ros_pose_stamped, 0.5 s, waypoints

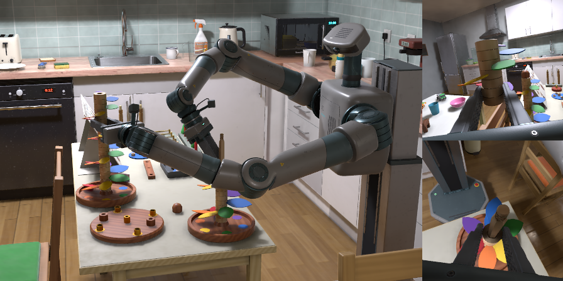R 532 105 224, -49 24 -84, 44 90 0, 39. L 917 60 379, 48 -88 1, -88 -48 0, 39. Base. Camera 867 1934 868, -16 -95 -29, -99 16 0
right_pose: {position: {x: 0.5319, y: 0.1049, z: 0.2237}, orientation: {x: -0.216, y: -0.933, z: -0.065, w: 0.279}}
right_gripper: {position: 0.0389}
left_pose: {position: {x: 0.9167, y: 0.0601, z: 0.3791}, orientation: {x: 0.606, y: -0.360, z: 0.609, w: 0.364}}
left_gripper: {position: 0.0389}
base: {forward: 0.0000, left: 0.0000, turn_left: 0.000}

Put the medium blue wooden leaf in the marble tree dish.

right_pose: {position: {x: 0.5319, y: 0.1042, z: 0.2080}, orientation: {x: -0.216, y: -0.934, z: -0.066, w: 0.278}}
right_gripper: {position: 0.0269}
left_pose: {position: {x: 0.9165, y: 0.0603, z: 0.3794}, orientation: {x: 0.606, y: -0.360, z: 0.609, w: 0.364}}
left_gripper: {position: 0.0270}
base: {forward: 0.0000, left: 0.0001, turn_left: 0.000}
